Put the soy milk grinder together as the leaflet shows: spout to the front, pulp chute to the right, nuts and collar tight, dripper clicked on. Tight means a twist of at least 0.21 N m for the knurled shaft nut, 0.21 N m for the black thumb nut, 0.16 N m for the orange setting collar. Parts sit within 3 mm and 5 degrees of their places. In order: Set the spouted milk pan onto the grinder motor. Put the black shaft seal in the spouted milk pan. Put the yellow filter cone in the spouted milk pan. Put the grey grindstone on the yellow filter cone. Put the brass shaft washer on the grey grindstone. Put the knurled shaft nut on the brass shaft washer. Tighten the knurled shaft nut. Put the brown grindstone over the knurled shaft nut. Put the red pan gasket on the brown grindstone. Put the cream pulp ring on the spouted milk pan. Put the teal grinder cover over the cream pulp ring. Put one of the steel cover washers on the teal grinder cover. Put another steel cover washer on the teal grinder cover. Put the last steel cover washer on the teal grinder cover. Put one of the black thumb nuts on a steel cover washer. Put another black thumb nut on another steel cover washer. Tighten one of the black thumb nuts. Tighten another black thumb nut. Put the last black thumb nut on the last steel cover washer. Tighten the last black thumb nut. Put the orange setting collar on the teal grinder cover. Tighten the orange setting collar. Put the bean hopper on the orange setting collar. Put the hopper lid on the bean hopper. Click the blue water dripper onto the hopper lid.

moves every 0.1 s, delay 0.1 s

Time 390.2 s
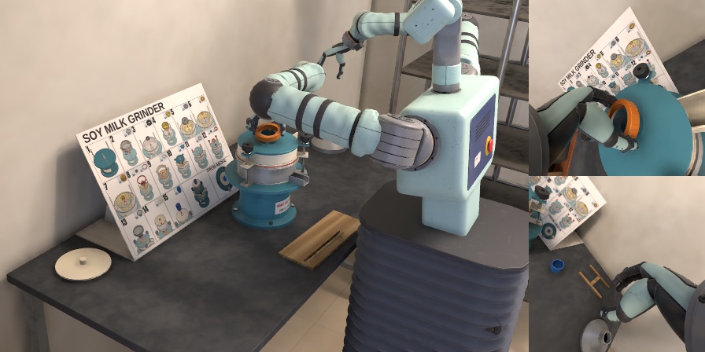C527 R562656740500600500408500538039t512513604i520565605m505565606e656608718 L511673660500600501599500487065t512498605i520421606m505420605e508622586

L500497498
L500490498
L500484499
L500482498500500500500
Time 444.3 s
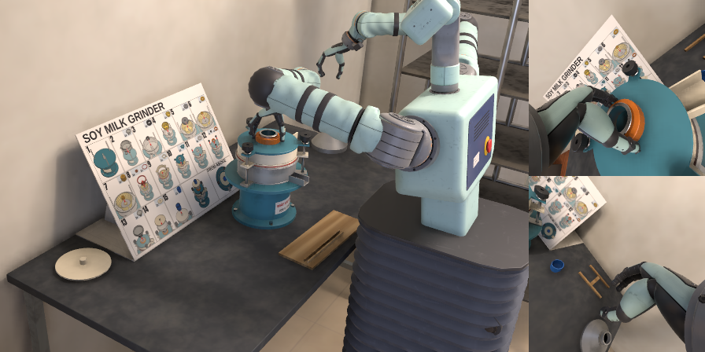C527 R562656741500600500408500538039t512513604i520565605m505565606e656608718 L511677659501600500598499479073t512502604i520412605m505421605e509612586

L501498498500535500500t501486501i500508502m500506500
L500498498500551500500t501482501i500509502m500509500
L500498498500555500500
L500498499501540501500m500511499
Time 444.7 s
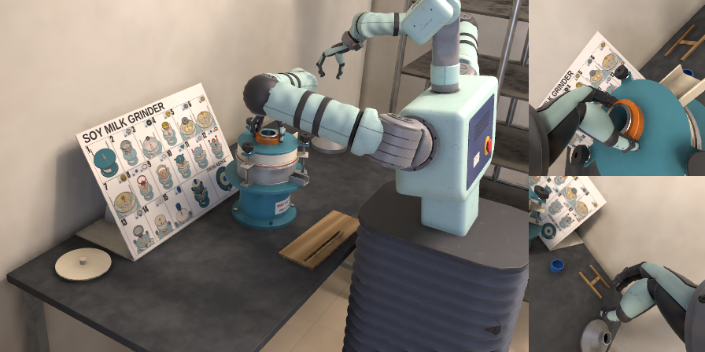C527 R562656740500600500408500538039t512513604i520565605m505565606e656608718 L511677659501600499574498433067t514499605i520420607m505421605e501621572

Lt499485500
L500498500501503500500t498485500
hold
hold
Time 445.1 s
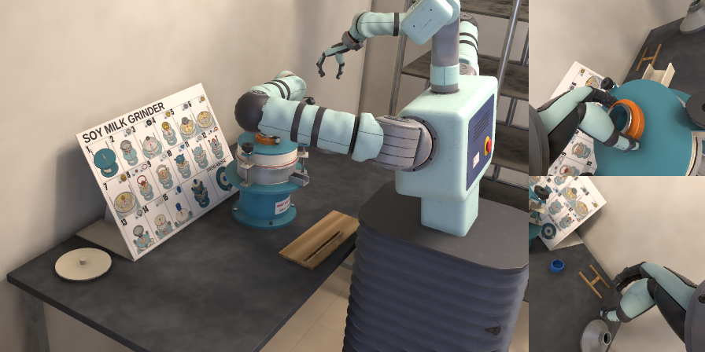C527 R562656741500600500408500538039t512513604i520565605m505565606e656608718 L511677660500600500555500416066t514500605i520420607m505422605e500623569

L500498499500506500500
L500498499500513500500
L500498499500517500500
L500498499501518500500
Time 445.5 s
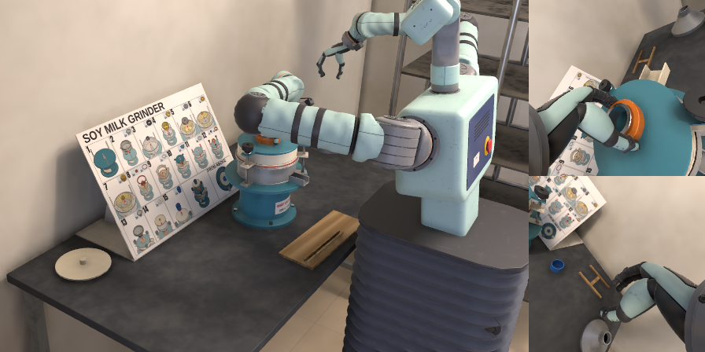C527 R562656740500600500408500538039t512513604i520565605m505565606e656608718 L511677660500600499543499410066t513500605i520420607m505422605e500625567

L500498499501518500500
L500498499500518500500
L500498500500518500500
L501498500500518500500
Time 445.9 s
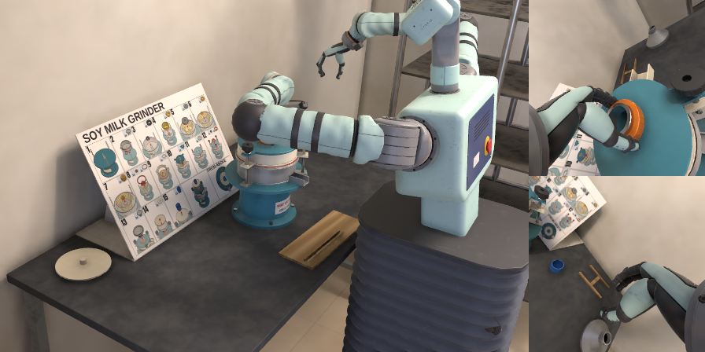C527 R562656740500600500408500538039t512513604i520565605m505565606e656608718 L511677659500600499517499402066t514500605i520420607m505422605e499628564

L501498499500518499500t498483500m501509499
L501498499501518499500
L501498499501518500500
L501498499500518500500
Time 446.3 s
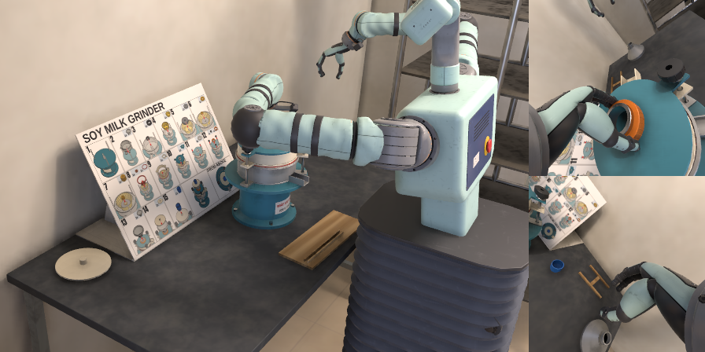C527 R562656740500600500408500538039t512513604i520565605m505565606e656608718 L511677659500600500490500401066t513500605i520421607m505422605e499631564

L501498500500518500500
L501498500500518500500
L501498500500518500500
L501498500500518500500
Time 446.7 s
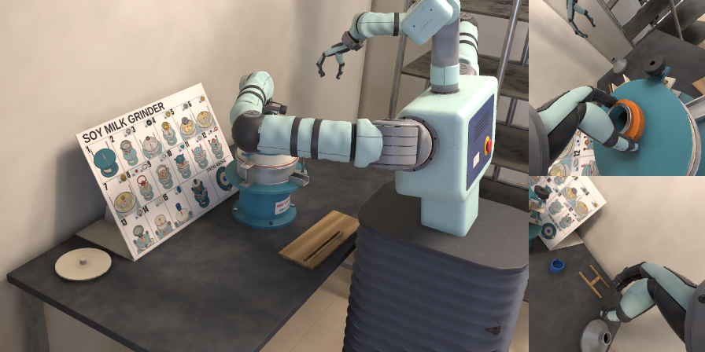C527 R562656740500600500408500538039t512513604i520565605m505565606e656608718 L511677659500600499463499407066t513500605i520421607m506422605e500635566

L502498499500518500500
L502498499500519500500
L502498500500519500500
L502497499500518500500
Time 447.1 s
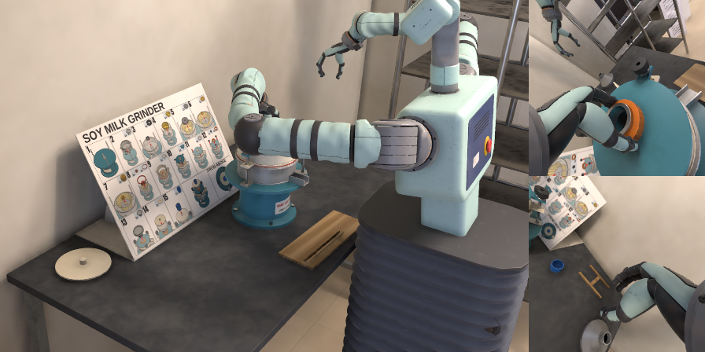C527 R561656740500600500408500538039t512513604i520565605m505565606e656608718 L511677659500600500439499421066t513500605i520421607m506422605e501637571

L502497499500518500500
L502498500500518500500
L502498499500518500500
L502497499500518500500
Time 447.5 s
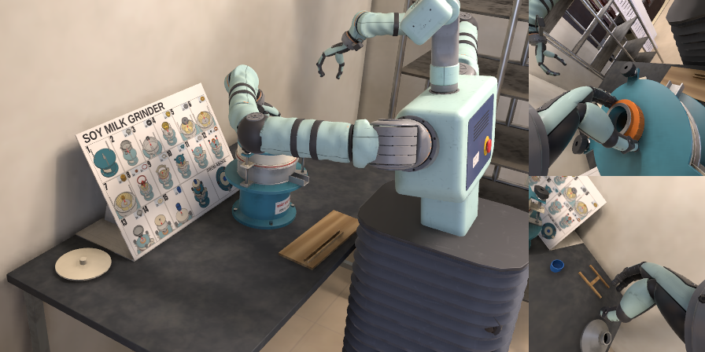C527 R562656740500600500408500538039t512513604i520565605m505565606e656608718 L511677659500600500420500440066t513500605i520421607m506422605e503638577

L502498500500518500500
L502498499500518500500t500484500i499502500
L502497499500513500500
hold
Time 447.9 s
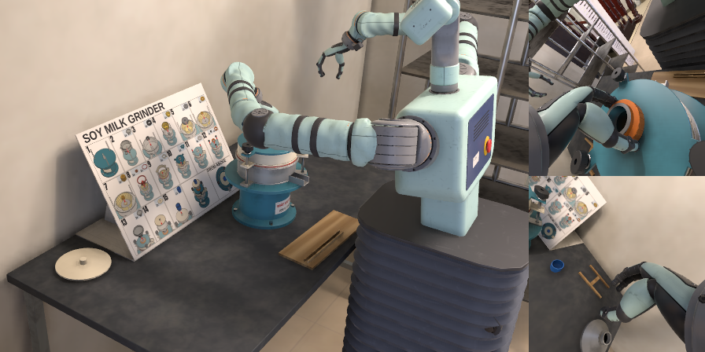C527 R562656740500600500408500538039t512513604i520565605m505565606e656608718 L511677659500600500407500463066t513500605i520421607m506422605e506638584

hold
L503497499500504500500t499485501m500508500
L503497499500508500500t500493501i500501500m500504500
L502497499500507500500t501500500i500499500m500499500
